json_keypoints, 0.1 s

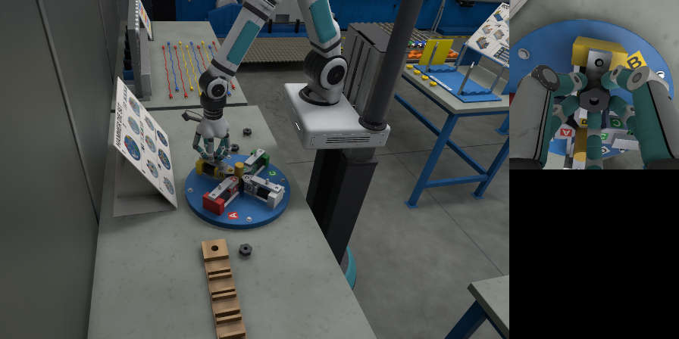R 441 121 109, 0 0 -100, -100 -9 0, 35, tips 0 -26 147, 25 -8 147, 15 20 147, -15 20 147, -24 -8 147. Base. Camera 520 1104 835, -18 -76 -62, -98 16 8
{"arm": {"points": [441.5, 120.8, 228.6, 468.5, 123.4, 108.6, 414.2, 118.2, 108.7], "thumb": [0.0, -26.0, 146.8], "index": [25.2, -8.2, 146.8], "middle": [14.7, 20.2, 147.4], "ring": [-14.7, 20.3, 147.2], "little": [-23.6, -8.0, 147.3]}, "base": [0.0, 0.0, 0.000]}

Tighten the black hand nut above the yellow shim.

{"arm": {"points": [441.8, 120.8, 228.1, 460.0, 122.2, 108.0, 423.0, 119.4, 108.1], "thumb": [0.0, -16.6, 142.1], "index": [10.4, -3.3, 140.0], "middle": [5.7, 8.1, 139.8], "ring": [-7.1, 9.6, 140.6], "little": [-9.6, -3.0, 139.6]}}
